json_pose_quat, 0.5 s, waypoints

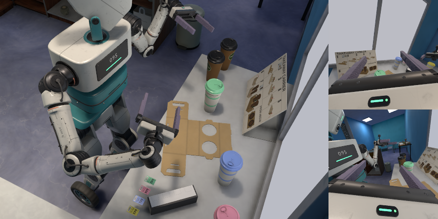R 415 -41 356, -41 91 -7, 86 36 -35, 128. L 341 410 404, 95 -32 -7, -28 -90 33, 128. Base. Camera 842 -775 1334, -32 56 -77, 84 54 5
{"right": {"position": [0.415, -0.041, 0.356], "rotation": [0.630, -0.500, -0.533, -0.262], "gripper": 0.128}, "left": {"position": [0.341, 0.410, 0.404], "rotation": [0.222, 0.731, 0.005, 0.645], "gripper": 0.128}, "base": [0.000, 0.000, 0.000]}

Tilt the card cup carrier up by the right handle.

{"right": {"position": [0.415, -0.042, 0.356], "rotation": [0.629, -0.501, -0.532, -0.264]}, "left": {"position": [0.342, 0.409, 0.404]}, "base": [0.000, 0.000, 0.125]}
